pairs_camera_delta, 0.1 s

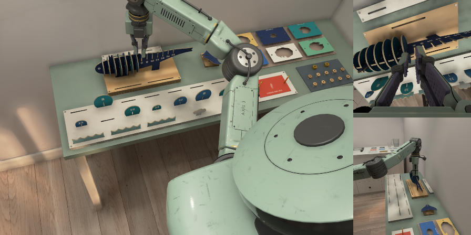R -128 -236 1118, -8 52 85, 100 2 8, 12. Base. Camera 971, 9 -52 -85

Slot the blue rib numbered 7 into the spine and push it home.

position x=-9 y=+1 z=-26 rotation rx=-0.7 ry=+4.1 rz=+6.7 | base forward=+0 left=+0 turn_left=+0.0
